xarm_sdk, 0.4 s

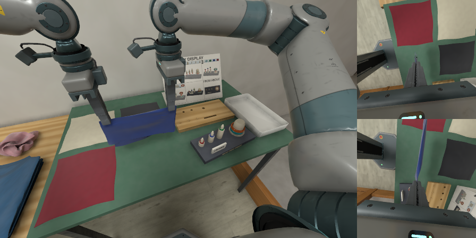R 494 -133 277, 0 0 -100, 100 -2 0, 2. L 497 79 278, 0 0 -100, 100 -1 0, 2. Base. Head -20 43. Camera 133 -29 567, 68 -25 -68, -34 -94 0
right.set_servo_cartesian([494.0, -133.5, 276.5, -180.0, 0.2, 89.1])
right.set_gripper_position(16)
left.set_servo_cartesian([496.7, 78.8, 278.1, 179.8, -0.2, 89.4])
left.set_gripper_position(16)
base.move(0.0, 0.0, 0.0)
head.move(-20.2, 43.0)

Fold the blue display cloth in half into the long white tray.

right.set_servo_cartesian([493.6, -132.4, 276.9, -180.0, 0.2, 89.1])
right.set_gripper_position(21)
left.set_servo_cartesian([496.3, 80.0, 278.2, 179.8, -0.3, 89.4])
left.set_gripper_position(21)
base.move(1.8, -2.2, -0.6)
